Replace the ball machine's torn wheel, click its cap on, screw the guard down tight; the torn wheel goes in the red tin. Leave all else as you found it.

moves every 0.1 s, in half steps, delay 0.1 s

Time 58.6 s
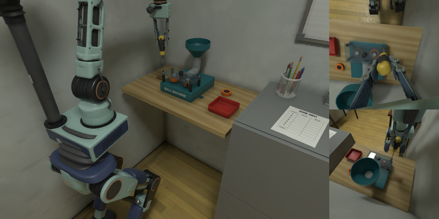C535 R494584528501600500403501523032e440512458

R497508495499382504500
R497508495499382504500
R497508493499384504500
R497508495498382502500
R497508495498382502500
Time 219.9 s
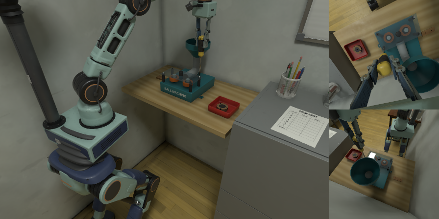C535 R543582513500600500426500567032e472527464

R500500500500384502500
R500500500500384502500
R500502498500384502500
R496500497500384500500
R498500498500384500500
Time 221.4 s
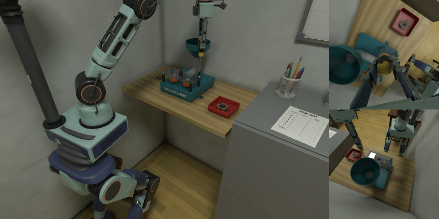C535 R544582512500600500506500400032e478528456

R500504500
R498510500
R498514500
R496516499500506498500e498494487
R498510500500546498500e497494493
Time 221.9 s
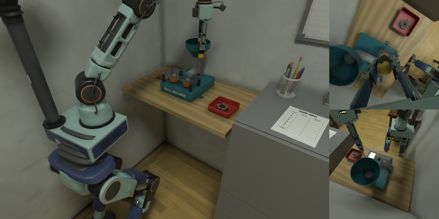C535 R543584512500600500505500400032e477528456

R500506498502592500500e493496505
R502506500502614502500
R500506502500616500500
R499506504498618500500
R499506504498620500500
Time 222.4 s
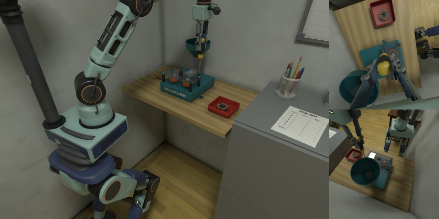C535 R543584512501600501427501432032e475526456

R500506502500618500500
R502506500500616500500
R504506501500618502500
R504506503498620502500
R502506502498618500500
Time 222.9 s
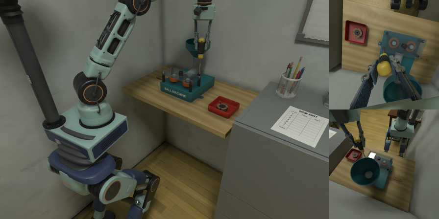C535 R543584512500600501406500533032e473526460

R502506502498618500500
R502506498500616500500
R502506498500616500500
R500506498500618500500
R500506500498618500500
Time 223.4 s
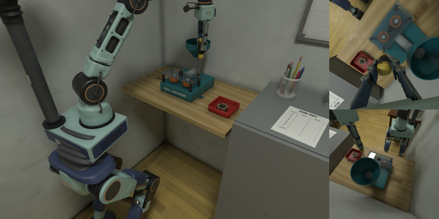C535 R544584512500600501485499599032e471527464

R500506500498618500500
R504506501498618502500
R503506496500618502500
R499506496500618500500
R498506498498616500500
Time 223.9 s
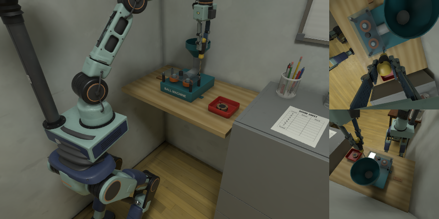C535 R544584512500600501581500558032e470528468

R500502500498608502500
R500492500498570502500
R498480502498520500500
R500480500500456500500
R500492500500408500500
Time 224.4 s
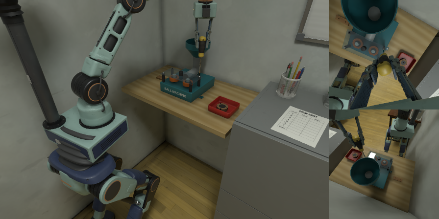C535 R544582512500600500600500506032e468528470

R500500502500388500500
R500500502500384500500
R502500502500384502500
R502498502500384502500
R495500503500384500500
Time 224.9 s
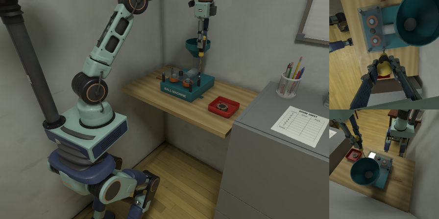C535 R544582512500600500545501589032e470528468

R496500501500384500500
R496498499500384500500
R500500500500386502500
R500500500500386502500
R500500500500384502500
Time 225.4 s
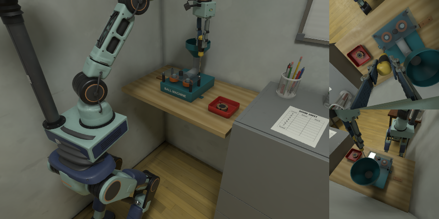C535 R543581513500600500443500582032e472527464

R496500499500384500500
R496500499500384500500
R498500498500384500500
R498500498500382500500
R498498498500384500500
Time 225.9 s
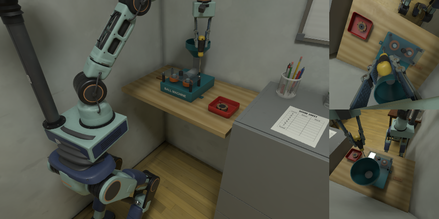C535 R543582512500600500401500487032e473527461

R502498500500384502500
R502500498500384502500
R500502498500384500500e514502480
R498498498500384500500
R500498498500392500500
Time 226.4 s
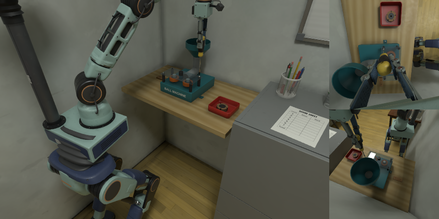C535 R543582512500600500465500406032e476527457

R500500500500430500500
hold
R500500500500496500500
hold
hold
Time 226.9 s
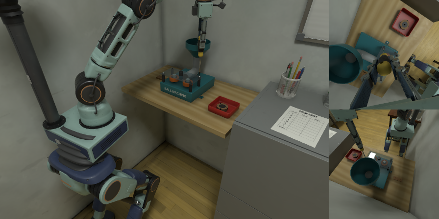C535 R543582512500600500506500400032e477528455

R500506500
R500512500
R504516501500500502500
R504516501500508502500
R502512502500548500500
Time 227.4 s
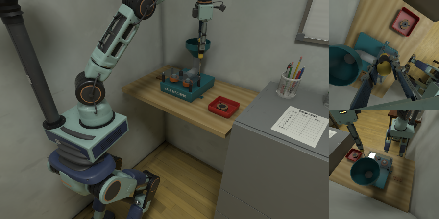C535 R544584512499600500505500400032e478528455

R496508501500590498500
R500508502500612500500
R500508502500618500500
R499508504500618500500
R501508506498618500500
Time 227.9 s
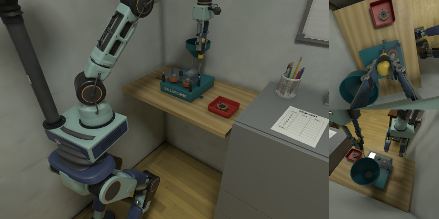C535 R543584512500600501427500431032e475527457

R501508504500620500500
R502508502500620500500
R504508503500618500500
R504506503500616500500
R504506501500618500500
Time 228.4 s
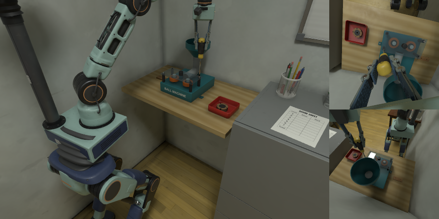C535 R544584512500600500406500533032e473527461

R500506500500618498500
R501506504498618498500
R504506503498616500500
R504506499500618500500
R502506498500618498500
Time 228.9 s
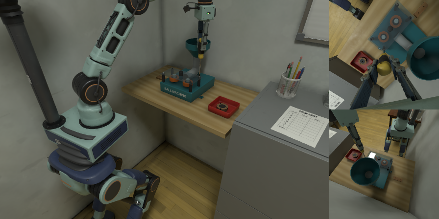C535 R544584513500600500485500599032e471528465

R500506500498618498500
R502506500498616500500
R503506496500616500500
R499506496500618498500
R498506500498618498500
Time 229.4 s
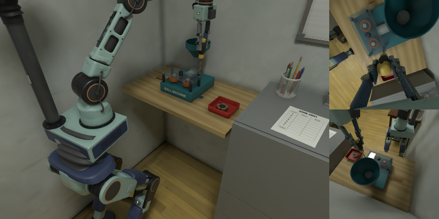C535 R544585512500600501581500559032e470528468

R500504500498610500500
R504492501498568502500
R500482500498516500500
R498482500500458498500
R498492502500410500500
